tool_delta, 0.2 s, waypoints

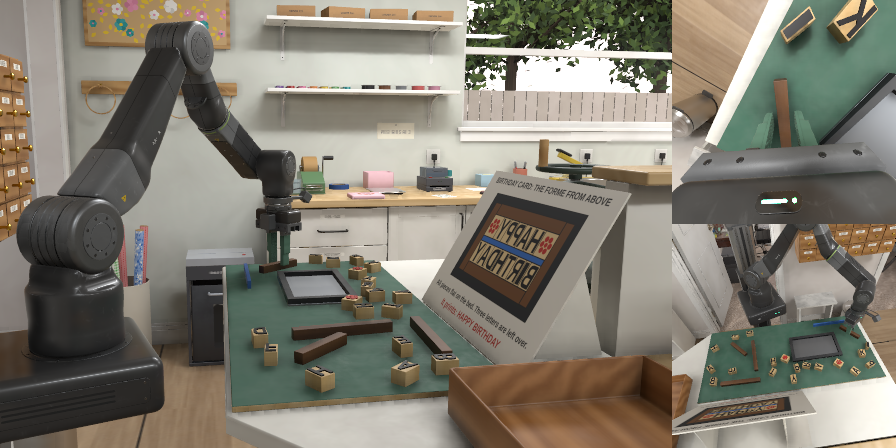R -136 321 1476, 0 100 0, 76 0 -66, 29. Camera 355, 0 16 99, 100 0 0

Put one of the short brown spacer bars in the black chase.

R500499501500500500481
